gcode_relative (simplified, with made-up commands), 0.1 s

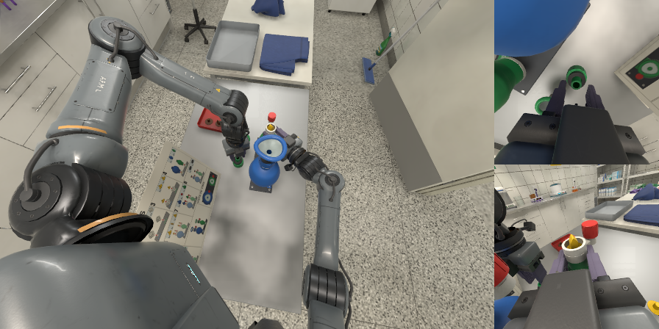R 516 273 923, 6 99 -14, 100 -6 0, 38. L 380 320 822, 0 0 -100, -94 33 0, 40. Base. Head 49 67. Camera 198 44 1509, 25 29 -92, 76 -65 0

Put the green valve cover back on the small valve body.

T1 G91 G1 X0.0 Y0.0 Z0.0 A0.0 B0.0 C0.0 S0.0
T2 G91 G1 X0.6 Y-0.6 Z-9.2
